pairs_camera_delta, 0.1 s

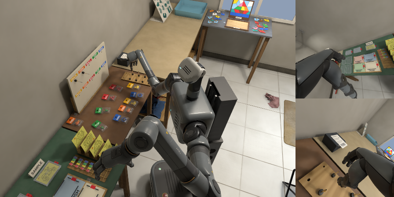R -138 -285 1956, -3 65 76, 10 -75 65, 45, tips 17 16 123, 26 77 124, 6 77 124, -15 77 121. L -119 247 795, -2 70 71, 99 -9 11, 96, tips 17 13 122, 29 -106 123, 6 -107 125, -18 -107 121. Base. Camera 2098, 1 -70 -71

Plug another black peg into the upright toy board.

R: position x=-1 y=+7 z=+20 rotation rx=-0.5 ry=-0.1 rz=-0.8 grip=+1 thumb thumb_x=+0 thumb_y=+0 thumb_z=+0 index index_x=+0 index_y=+1 index_z=+1 middle middle_x=+0 middle_y=+1 middle_z=+0 ring ring_x=+0 ring_y=+0 ring_z=+0 | L: position x=-1 y=+1 z=+0 rotation rx=+0.0 ry=+0.0 rz=-0.1 | base forward=+0 left=+0 turn_left=+0.0
